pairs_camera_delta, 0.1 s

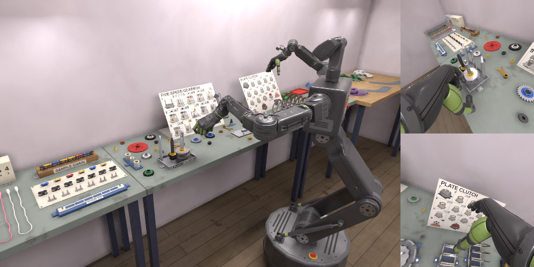R 514 -435 1998, -15 93 34, -47 -37 80, 96, tips 15 -12 123, 21 106 124, 4 106 125, -13 107 122, -28 104 102. L 13 -1 1494, -14 72 68, 92 -16 36, 20, tips 16 -22 106, 17 -72 108, 6 -43 74, -10 -40 66, -22 -39 59. Base. Camera 769, -1 -91 -42

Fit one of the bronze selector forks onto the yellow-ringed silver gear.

R: position x=+0 y=+0 z=+0 | L: position x=+41 y=+9 z=+14 rotation rx=-2.5 ry=+8.7 rz=+2.6 grip=+1 thumb thumb_x=+0 thumb_y=+0 thumb_z=+0 index index_x=+0 index_y=+0 index_z=+0 middle middle_x=+0 middle_y=+0 middle_z=+0 ring ring_x=+0 ring_y=+0 ring_z=+0 little little_x=+0 little_y=+1 little_z=+0 | base forward=+0 left=+0 turn_left=+0.0
